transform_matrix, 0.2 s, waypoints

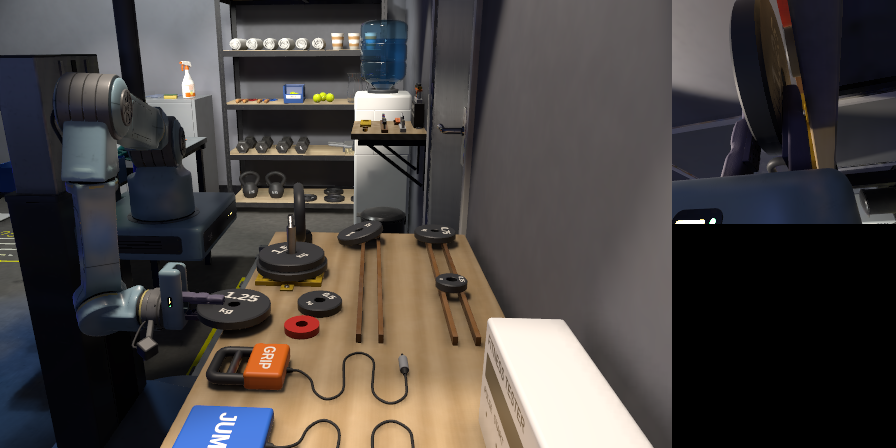R 309 -427 15, 100 1 -2, -2 0 -100, 16. Base. Camera 561 -1204 424, -7 95 -31, 100 7 -1
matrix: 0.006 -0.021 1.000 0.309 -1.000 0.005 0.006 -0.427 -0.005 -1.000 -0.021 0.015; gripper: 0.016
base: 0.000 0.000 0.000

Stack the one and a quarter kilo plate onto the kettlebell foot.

matrix: 0.007 -0.003 1.000 0.321 -1.000 0.002 0.007 -0.413 -0.002 -1.000 -0.003 0.061; gripper: 0.000
